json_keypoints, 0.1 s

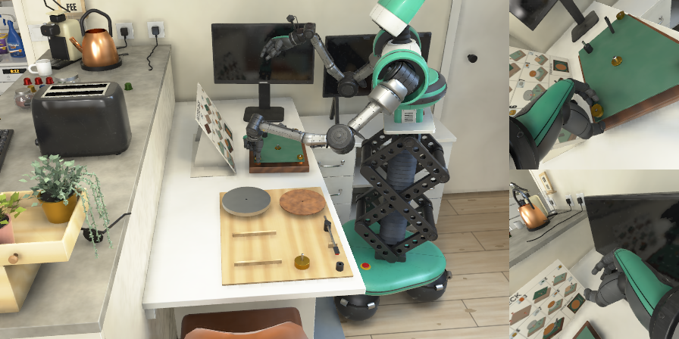R 605 -199 381, 59 50 -64, 65 -76 1, 20, tips 14 23 124, 15 71 126, 7 44 74, -10 40 66, -22 39 59. L 568 180 68, 0 0 -100, -29 96 0, 42, tips 15 -18 124, 24 -75 125, 6 -75 125, -10 -40 66, -22 -39 59. Base. Camera 184 1952 1034, 19 -85 -49, -98 -21 -2
{"right": {"points": [534.1, -258.8, 457.5, 592.1, -184.1, 381.0, 617.7, -214.3, 381.2], "thumb": [14.5, 22.7, 124.4], "index": [14.8, 70.6, 125.6], "middle": [6.6, 43.9, 73.9], "ring": [-9.8, 40.2, 66.0], "little": [-21.7, 39.3, 59.2]}, "left": {"points": [567.7, 179.7, 188.5, 559.2, 209.3, 68.4, 577.0, 149.9, 68.5], "thumb": [15.1, -18.0, 124.1], "index": [23.6, -75.0, 124.8], "middle": [6.3, -75.2, 125.0], "ring": [-10.0, -40.1, 65.9], "little": [-21.6, -39.4, 59.3]}, "base": [0.0, 0.0, 0.000]}

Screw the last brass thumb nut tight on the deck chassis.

{"right": {"points": [533.5, -258.5, 458.1, 591.5, -183.9, 381.6, 617.3, -214.2, 381.9], "thumb": [14.6, 22.8, 124.4], "index": [14.7, 70.3, 125.5], "middle": [6.6, 44.0, 74.1], "ring": [-9.9, 40.3, 65.3], "little": [-21.3, 39.3, 58.6]}, "left": {"points": [566.3, 180.2, 189.2, 546.9, 203.3, 69.0, 587.2, 156.0, 69.5], "thumb": [14.9, -18.1, 124.1], "middle": [6.3, -75.5, 125.0], "ring": [-10.1, -40.2, 65.9], "little": [-21.1, -39.5, 58.4]}, "base": [0.0, 0.1, 0.000]}
